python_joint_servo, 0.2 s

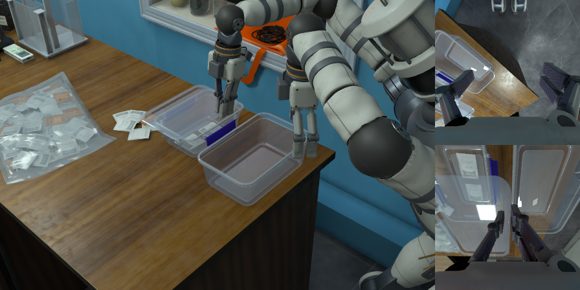R joints 159 45 52 85 -59 -81 -15, 491 -277 920, 11 9 -99, -70 71 -2, 11. L joints 154 9 92 84 -52 -101 79, 344 -12 1016, 0 0 -100, 0 100 0, 120. Torso joints 366. Camera 511 858 1671, 0 -79 -61, -100 3 -4
right.servo_j([2.768, 0.777, 0.904, 1.476, -1.023, -1.419, -0.267])
right.gripper.move(0.011)
left.servo_j([2.682, 0.166, 1.599, 1.467, -0.901, -1.761, 1.379])
left.gripper.move(0.120)
torso.move(0.366)

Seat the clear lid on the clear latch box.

right.servo_j([2.751, 0.890, 0.877, 1.455, -1.095, -1.424, -0.375])
right.gripper.move(0.007)
left.servo_j([2.685, 0.164, 1.600, 1.463, -0.899, -1.765, 1.378])
